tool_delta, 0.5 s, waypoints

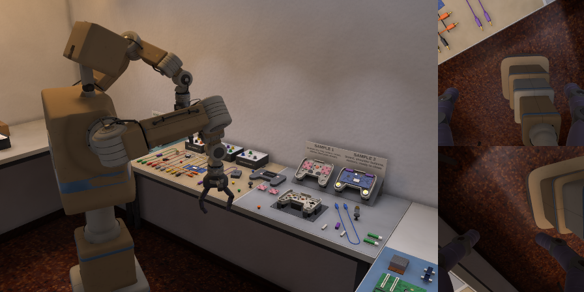R -15 709 1233, 0 100 -1, -98 0 -19, 69, tips 0 -47 146, 0 38 147. L -145 498 1465, 0 100 0, 46 0 -89, 126, tips 0 75 146, 0 -74 147. Base. Camera 793, 0 35 94, 100 0 0

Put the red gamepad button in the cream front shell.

R445486502501499469466t500520500i500485500 L500499500 B500500500
